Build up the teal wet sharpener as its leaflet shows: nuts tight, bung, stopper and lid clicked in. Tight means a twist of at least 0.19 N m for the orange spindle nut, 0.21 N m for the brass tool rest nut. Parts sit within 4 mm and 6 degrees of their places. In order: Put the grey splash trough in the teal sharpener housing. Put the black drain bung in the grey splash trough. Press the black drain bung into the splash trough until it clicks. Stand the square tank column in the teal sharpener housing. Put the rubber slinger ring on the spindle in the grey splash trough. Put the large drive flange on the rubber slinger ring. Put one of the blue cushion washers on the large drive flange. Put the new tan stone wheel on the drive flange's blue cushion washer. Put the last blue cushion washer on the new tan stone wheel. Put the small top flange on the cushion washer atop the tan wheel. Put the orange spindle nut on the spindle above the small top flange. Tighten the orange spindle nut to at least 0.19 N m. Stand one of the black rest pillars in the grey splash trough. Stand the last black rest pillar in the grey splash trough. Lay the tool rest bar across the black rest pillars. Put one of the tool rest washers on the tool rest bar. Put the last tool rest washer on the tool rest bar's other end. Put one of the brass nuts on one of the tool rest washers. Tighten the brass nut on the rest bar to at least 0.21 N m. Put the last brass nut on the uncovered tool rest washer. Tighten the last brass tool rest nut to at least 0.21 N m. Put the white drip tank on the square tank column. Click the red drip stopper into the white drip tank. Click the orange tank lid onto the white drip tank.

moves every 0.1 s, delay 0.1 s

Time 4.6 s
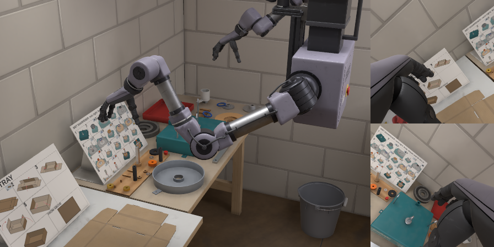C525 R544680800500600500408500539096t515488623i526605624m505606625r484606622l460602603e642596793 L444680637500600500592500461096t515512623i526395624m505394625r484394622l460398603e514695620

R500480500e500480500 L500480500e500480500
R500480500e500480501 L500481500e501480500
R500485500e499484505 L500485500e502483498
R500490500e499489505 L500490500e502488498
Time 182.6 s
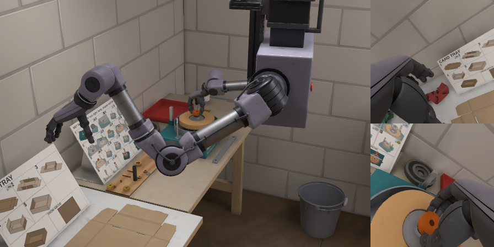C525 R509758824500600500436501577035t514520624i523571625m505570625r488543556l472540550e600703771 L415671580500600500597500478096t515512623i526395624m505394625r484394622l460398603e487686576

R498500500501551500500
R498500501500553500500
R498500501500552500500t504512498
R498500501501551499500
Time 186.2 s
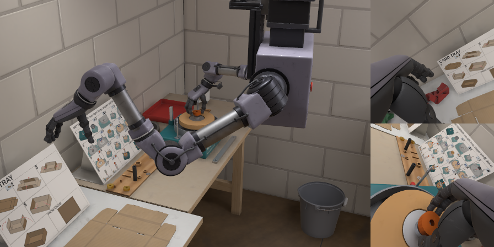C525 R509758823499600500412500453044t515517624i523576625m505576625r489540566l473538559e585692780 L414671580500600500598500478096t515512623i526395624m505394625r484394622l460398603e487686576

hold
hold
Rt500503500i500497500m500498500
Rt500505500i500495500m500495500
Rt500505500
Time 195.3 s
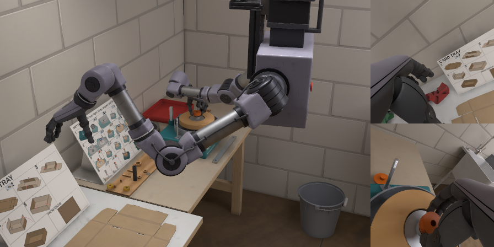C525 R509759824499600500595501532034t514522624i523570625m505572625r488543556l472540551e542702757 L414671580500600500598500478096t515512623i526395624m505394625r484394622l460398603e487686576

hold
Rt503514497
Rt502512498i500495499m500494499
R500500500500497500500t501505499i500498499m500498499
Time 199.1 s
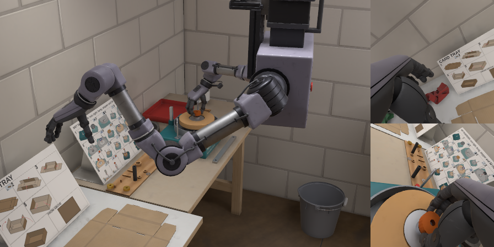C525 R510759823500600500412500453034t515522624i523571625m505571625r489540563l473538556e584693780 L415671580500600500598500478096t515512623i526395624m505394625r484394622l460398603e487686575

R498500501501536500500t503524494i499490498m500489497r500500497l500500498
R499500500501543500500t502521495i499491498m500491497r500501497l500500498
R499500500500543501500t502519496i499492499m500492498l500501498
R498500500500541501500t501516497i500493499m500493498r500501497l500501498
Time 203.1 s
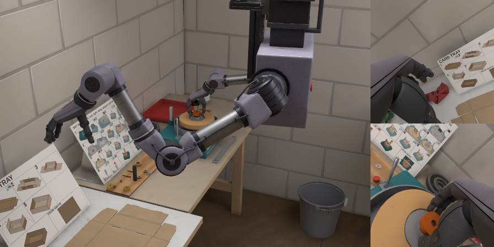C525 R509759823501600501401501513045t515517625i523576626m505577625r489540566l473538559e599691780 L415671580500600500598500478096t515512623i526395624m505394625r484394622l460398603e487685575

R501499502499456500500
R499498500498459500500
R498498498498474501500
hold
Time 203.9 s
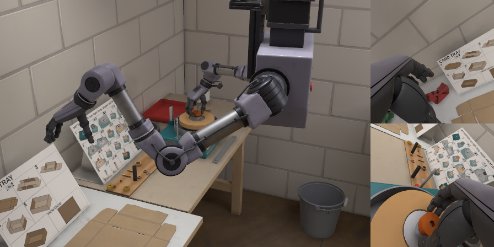C525 R509759823500600500412500453044t515517625i523576626m505577625r489540566l473538559e584693780 L415671580500600500598500478096t515512623i526395624m505394625r484394622l460398603e487686575

Rt500504500i500495500m500496500
Rt500506500i499494500m500495500
Rm500495500
Rt500504499i500498499m500499499
Rt501515497i500493498m500495498r500500498l500500498
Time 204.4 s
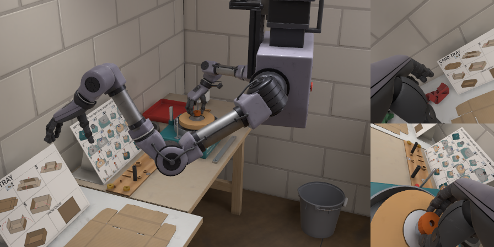C525 R509759823500600500412500453037t515520624i523571625m505572625r489540566l473538559e584693780 L415671580500600500598500478096t515512623i526395624m505394625r484394622l460398603e487686575

Rt502525493i499489497m500490496r500500497
R500500500500512500500t502526492i499488497l500500497
R499500501500530500500t503527493i499487497m500489497r500500497
R499500501500541500500t502525493r500500497l500500498
R499500500500542500500t502523494l500500498
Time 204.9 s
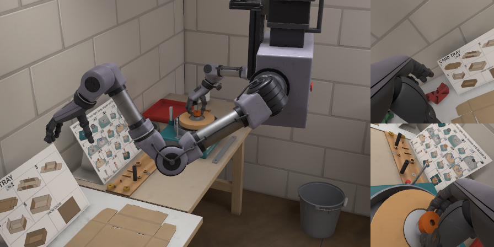C525 R509759823501600500401501488034t515522624i523571625m505571624r489540562l473538556e595691781 L415671580500600500598500478096t515512623i526395624m505394625r484394622l460398603e487685575

R499500500500541500500t502521495i499488498m500491498r500500497l500500498
R498500500500541501500t502518496i499491498m500493498l500501498
R498500500501543501500t502516496i499492498m500494498r500501497l500501498
R499500500501545500500t502514497i499493498m500495498l500501498
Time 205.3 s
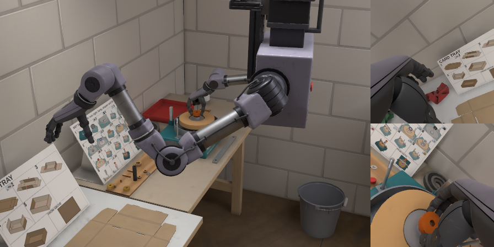C525 R509759823500600500412500547035t514521624i523570625m505571625r488541558l473538553e603695776 L415671580500600500598500478096t515512623i526395624m505394625r484394622l460398603e487686575

R499500501500549500500t502513498i500494499m500495499r500501498l500501498
R498500502500555500500i499493499r500501498
R499500502501557500500t502516497i499492499m500493499r500501499l500501499
R499500501501558499500m500494498r500501499
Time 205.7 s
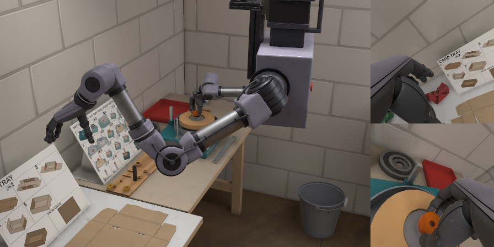C525 R509759824499600500467500595035t514520625i523570625m505571625r488542556l472539551e592711765 L415671580500600500598500478096t515512623i526395624m505394625r484394622l460398603e487686575

R500500501500559499500t503515497i500494499m500495499
R499500501499558499500t503513498i500495499m500496499
R500500501499557499500t503512498m500497499
R500500501500558499500t503511498i500496499
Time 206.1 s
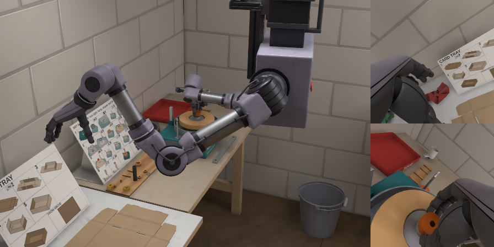C525 R509759824498600500550501587035t514520625i523570625m505570625r488543556l472540551e566715756 L415671580500600500598500478096t515512623i526395624m505394625r484394622l460398603e487686575

R500500500500554498500m500498499
R500500500499552498500i500497499
R500500500499539499500t503513498i500495499m500496499
R499499499499520499500t504515497i499494499m500495499
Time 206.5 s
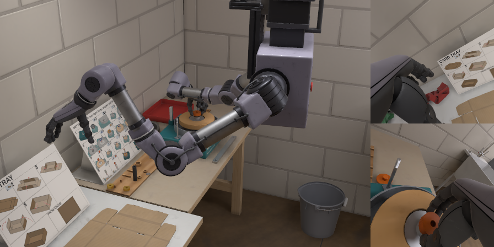C525 R509759824500600501594500534036t513521624i523570625m505572625r488543556l472540551e542703757 L414671580500600500598500478096t515512623i526395624m505394625r484394622l460398603e487686575

Rt505517496i499492498m500493498
hold
R500500500t504515497
R500500500499498500500t502508499i500496499m500496499
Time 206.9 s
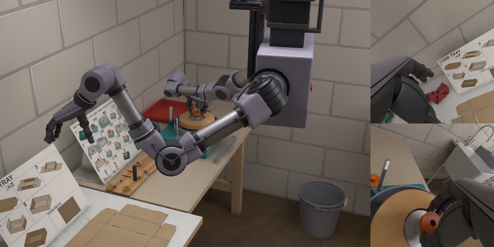C525 R509759824500600501596500529035t515521624i523571625m505572625r488543556l472540551e540701757 L415671580500600500598500478096t515512623i526395624m505394625r484394622l460398603e487686575

R500499500499494500500t499500500i500500501m500500501
R499499500499481500500t500499500i500501500m500501500
R499500500499463500500i500501500m500501500
R499501499499449500500t500499500m500500499
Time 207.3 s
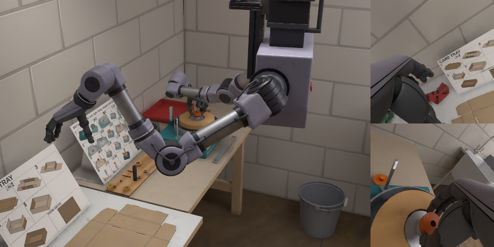C525 R509759825500600501583500556038t515520624i523571625m505573625r488543556l472540551e550708756 L414671580500600500597500478096t515512623i526395624m505394625r484394622l460398603e487685575

R500501498499446500500i500502500m500501500
R500501498499444500500t499497500i500504500m500503500
R500501498499444500500t499497500m500503500
R500501498500443500500t499497500i500502500m500502500
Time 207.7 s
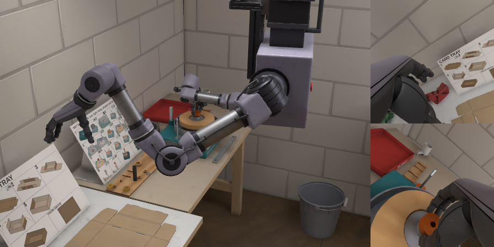C525 R509759824500600500519500598043t514517624i523575625m505576625r488543556l472540551e575716757 L415671580500600500597500478096t515512623i526395624m505394625r484394622l460398603e487685575

R500500499500443500500t500499500i500501500r500499502l500499502
R500500499499443500500t501501500i500501500r500499505l500499504
R500500499498445501500r500497506l500499504
R501500499498448501500r500498506l500499505
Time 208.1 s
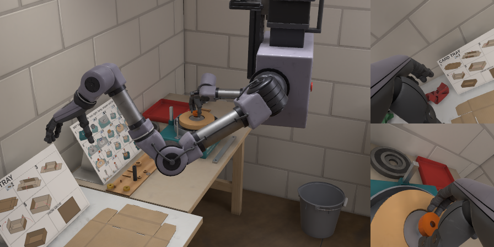C525 R509759823501600501433500574045t515517624i523576625m505576625r489540561l473539555e598706769 L415671580500600500597500478096t515512623i526395624m505394625r484394622l460398603e487685575

R502499499499452501500r500499505l500499504
R502500500499455501500r500500504l500499504
R501500501499459500500
R501499502499461500500
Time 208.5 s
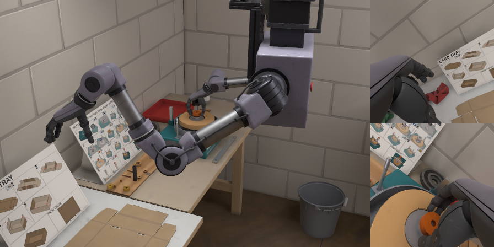C525 R509760823501600501403501526044t515517624i523576625m505576625r489540565l473538559e602692778 L415671580500600500598500478096t515512623i526395624m505394625r484394622l460398603e487685575

R501499502499460500500
R501499502499458500500
R500499500498456500500
R499498498498466501500
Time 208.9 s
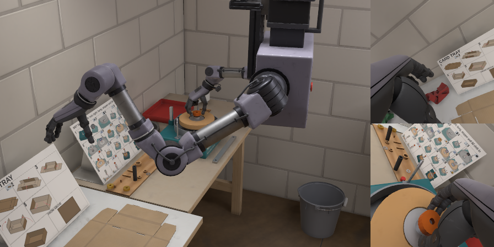C525 R510759823500600501409501460044t515517624i523576625m505576625r489540566l473538559e589692780 L415671580500600500598500478096t515512623i526395624m505394625r484394622l460398603e487686576

R498498497498484501500
hold
hold
hold
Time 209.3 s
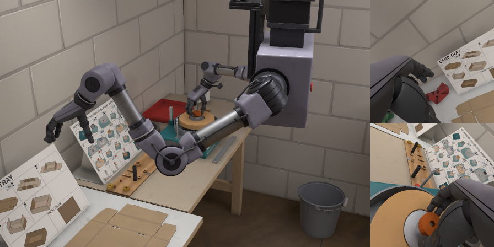C525 R509759823500600500412500453044t515517624i523576625m505576625r489540566l473538559e584693780 L415671580500600500597500478096t515512623i526395624m505394625r484394622l460398603e487686575

hold
Rt500503500i500497500m500498500
Rt500505500i500495500m500495500
Rt500505500i500495500
Rt500501500i500499500m500498500
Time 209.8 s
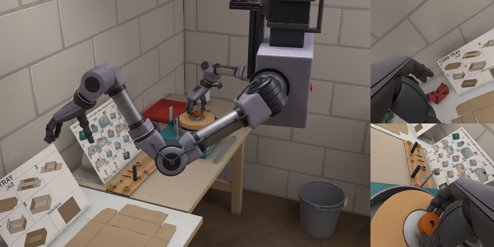C525 R509759823500600500412500453038t515519625i523572625m505573625r489540566l473538559e584693780 L415671580500600500597500478096t515512623i526395624m505394625r484394622l460398603e487686575

R500500500t501510498i500496499m500497499r500500499l500500499
Rt502521495i499492498m500492497r500500497l500500497
R500500501500505500500t502528492i499488497m500489496
R499500501500522500500t502525493r500500497
R499500501500538500500t502525493i499488497m500488496r500500497l500500498
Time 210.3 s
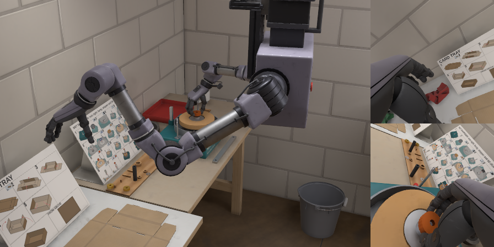C525 R510759823501600500406501465034t515522624i523570625m505572625r489540563l473538557e588692780 L415671580500600500597500478096t515512623i526395624m505394625r484394622l460398603e487685575

R499500500500543500500l500500498
R499500500500542500500t502522494i499489498m500489497r500500497l500500498
R498500500501540501500t502521495i499490498m500490497r500501497l500500498
R498500500501542501500t501519495i499491498l500501498
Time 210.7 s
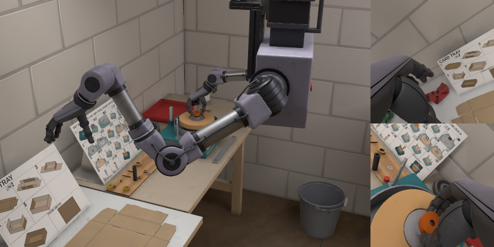C525 R509759823501600500403501525034t515522624i523570625m505571625r489540559l473538554e601692779 L415671580500600500598500478096t515512623i526395624m505394625r484394622l460398603e487685575

R498500501500545501500t501518496i499492498m500492498r500501498l500501498
R498500501500548500500t501516496i500493498r500501498l500501498
R499500502501553500500t502515497i500494499m500493498
R499500502501557500500r500501499l500501499
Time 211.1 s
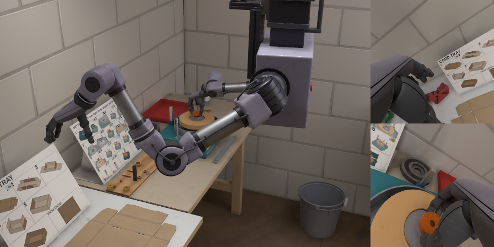C525 R509759823500600500442500581034t514521624i523570625m505571625r488542556l473539552e598705769 L415671580500600500598500478096t515512623i526395624m505394625r484394622l460398603e487686575

R499500502500558500500r500501499l500501499
R499500502500558499500
R500500502500558499500
R500500501500558498500
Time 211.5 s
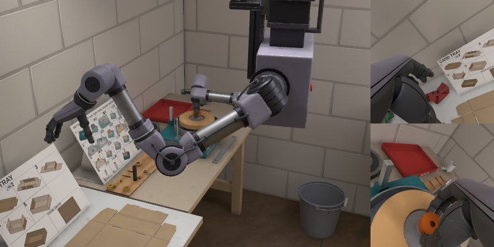C525 R509759824498600500523500597035t514520624i522569625m505571625r488543556l472540551e575716757 L415671580500600500598500478096t515512623i526395624m505394625r484394622l460398603e487686575

R500500501499556498500t503516497i500496499m500495499l500501500
R500500500499556499500
R500500500500554499500t504515497
R500500500499546498500
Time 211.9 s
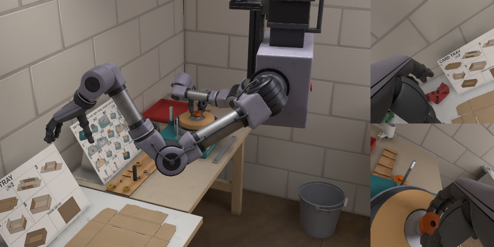C525 R509759824499600501586501551035t513521624i522569625m505572625r488543555l472541551e549708756 L415671580500600500598500478096t515512623i526395624m505394625r484394622l460398603e487686576

R500500499499527499500
R500500499499510499500t505515497m500493498
R500500499499502500500
Rt504516497i499494499m500492498
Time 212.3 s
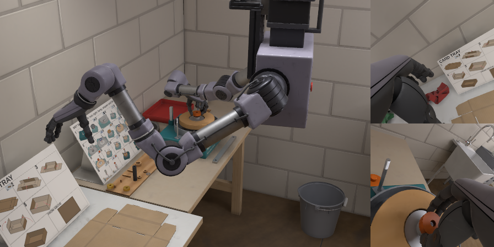C525 R509759824500600501596500529035t514522624i523570625m505572625r488543555l472541551e540701757 L415671580500600500598500478096t515512623i526395624m505394625r484394622l460398603e487686575

Ri499493499
R500500500499499500500t502512498i500495499m500494498
R500500500499496500500t501503500i500499500m500498500
R499500500499488500500t500499500i500501500m500501500
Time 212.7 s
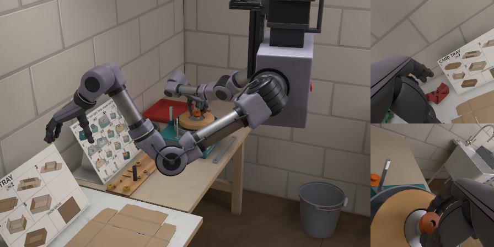C525 R509759824500600501595500531035t514521624i523570625m505572625r488543555l472541551e541702757 L415671580500600500598500478096t515512623i526395624m505394625r484394622l460398603e487686575

R499500500499470500500
R499501499499453499500t500499500i500501500m500501500
R500501497500446499500t500499500i500501500m500501500
R500501497500444500500t499497500i500503500m500503500
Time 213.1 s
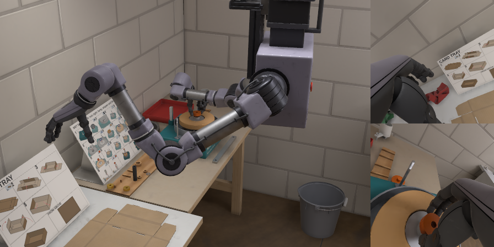C525 R509759824500600501562499579038t515519625i523572625m505574625r488543555l472541551e559713755 L415671580500600500597500478096t515512623i526395624m505394625r484394622l460398603e487685575

R500501499499444500500i500503500
R500501499499443500500m500501500
R500500499499445501500i500502500r500499503l500499502
R500500498499444501500t501500500r500498506l501498505
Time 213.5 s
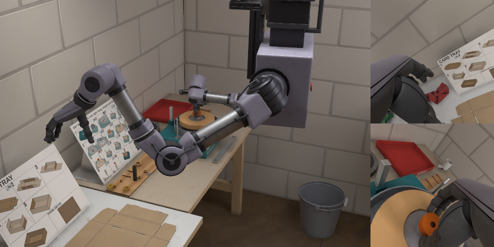C525 R509759824501600501485499599044t514517625i523575625m505576625r488542556l472540551e586714761 L415671580500600500597500478096t515512623i526395624m505394625r484394622l460398603e487685575

R500500498499445500500r500497506l501497506
R500500499499446500500i500501500m500501500r500499506l500498505
R501499500499450501500r500500505l500499504
R502499500498454501500
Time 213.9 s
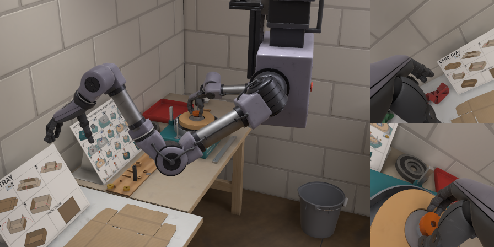C525 R509760823501600501420500559045t515517625i523576625m505576625r489540564l473537558e601700773 L415671580500600500597500478096t515512623i526395624m505394625r484394622l460398603e487685575

R502500501498457501500r500500502
R501500501499460501500
R501499502499461500500
R501499502499459500500
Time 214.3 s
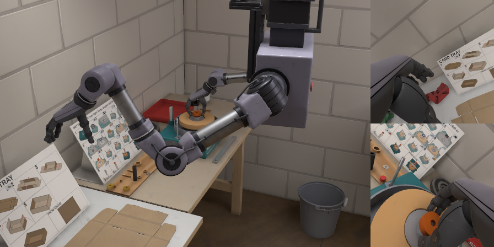C525 R510760823501600501400501502045t515517624i523576625m505577625r489540566l473537559e598691780 L415671580500600500598500478096t515512623i526395624m505394625r484394622l460398603e487686575

R500498501499457500500
R499498499498461501500
R498498498498477501500
R499499498
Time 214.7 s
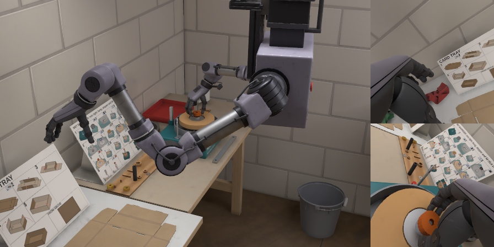C525 R509759823499600501411500454045t515517625i523576625m505577625r489540566l473537559e584693780 L414671580500600500598500478096t515512623i526395624m505394625r484394622l460398603e487686576

hold
R500500500
Rt500503500i500497500m500497500
Rt500505500i500495500m500495500
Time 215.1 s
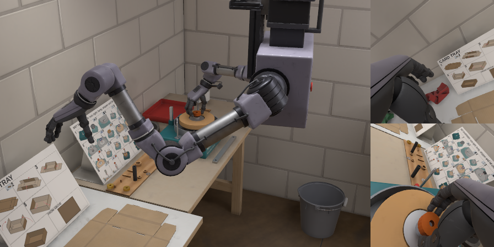C525 R509759823500600500412500453044t515517625i523576625m505576625r489540566l473537559e583693780 L415671580500600500598500478096t515512623i526395624m505394625r484394622l460398603e487686575

Rt500505500m500495500
Rt500502500i500499500m500499500
Rt501511498i500496499m500496499r500500499l500500499
Rt501521495i499492498m500492497r500500497l500500497
R500500500500506500500t502525493i499490497m500490496
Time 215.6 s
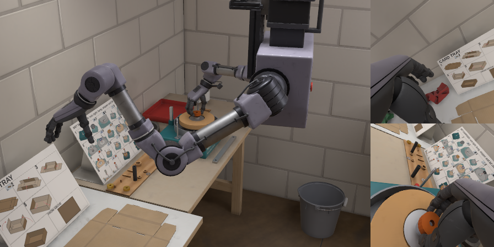C525 R510760823500600500411500453035t515521624i523571625m505571625r489540565l473537558e584693780 L415671580500600500597500478096t515512623i526395624m505394625r484394622l460398603e487686575

R499500501500524500500t502525493i499489497m500490496r500500497
R499500501500539500500t502526493i499488498m500488497r500500497l500500498
R499500500500542500500t502525493l500500498
R499500500500541500500t502523494m500489497r500500497l500500498
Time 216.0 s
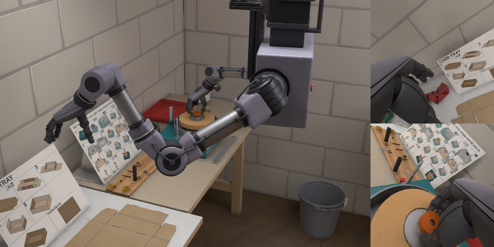C525 R509760823501600500400501498034t515522624i523570625m505571625r489540561l473537555e597691780 L415671580500600500598500478096t515512623i526395624m505394625r484394622l460398603e487685575

R498500500500541501500t502521495i499490498m500490497r500501497l500501498
R498500500501542501500t501517496i499493498m500493498l500501498
R498500500501545500500t501514497i500495499m500494498r500501498l500501498
R499500501500549500500t502512498i500496499m500495499r500501498l500501498
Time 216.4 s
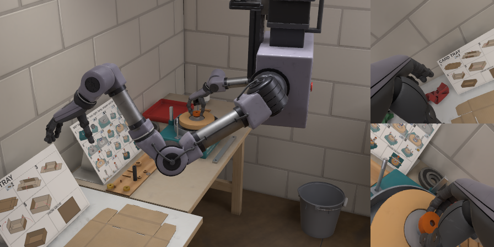C525 R509760823500600500417501556034t514521624i523570625m505571625r488541558l473538553e602698775 L415671580500600500598500478096t515512623i526395624m505394625r484394622l460398603e487686575

R499500502500554500500t503510498m500496499
R499500502501556500500i500496499r500501499l500501499
R499500502501557499500r500501499l500501499
R499500502500557499500t502513497m500495498
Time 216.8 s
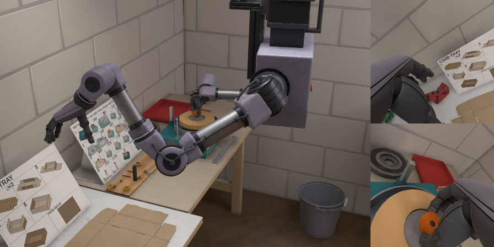C525 R509760824499600500482500598035t515520624i523570625m505571625r488542556l472540551e588713762 L415671580500600500598500478096t515512623i526395624m505394625r484394622l460398603e487686575

R499500501500558499500t502516497i500495499m500494498
R500500501500557499500t502518496i500494499m500494498
R500500501499557498500t503519496m500493498
R500500500499556498500
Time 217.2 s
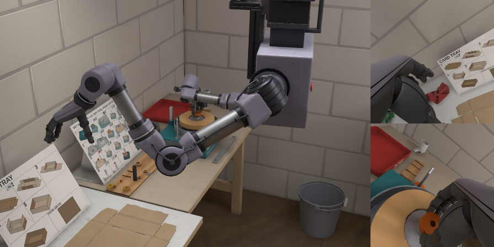C525 R509760824498600500561501580034t514521624i522569625m505571625r488543556l472540551e561714755 L415671580500600500598500478096t515512623i526395624m505394625r484394622l460398603e487686575

R500500500499554498500
R500499500500545499500t504518496
R500499499499526499500
R500499499499509499500t505516497
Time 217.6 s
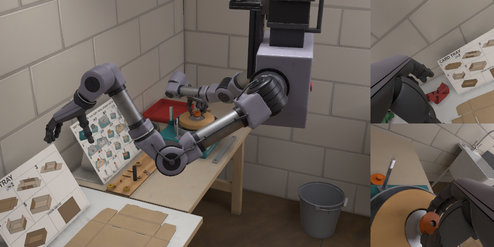C525 R509760824499600501596500530034t514522624i523570625m505571625r488543556l472540551e541701757 L415671580500600500598500478096t515512623i526395624m505394625r484394622l460398603e487686576

hold
Rt505515497m500493498
R500500500499499500500t503510498i500496499m500495499
R500500500499495500500t500502500i500499500m500499500
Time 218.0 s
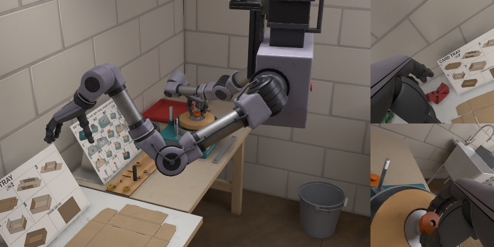C525 R509760824500600501596500529035t515521624i523570625m505571625r488543556l472540551e540701757 L415671580500600500598500478096t515512623i526395624m505394625r484394622l460398603e487686575

R499500500499487500500t499500500i500501500m500501500
R499500500499469500500t499499500
R499500499499453500500i500501500m500501500
R500501497499446499500t500499500i500501500
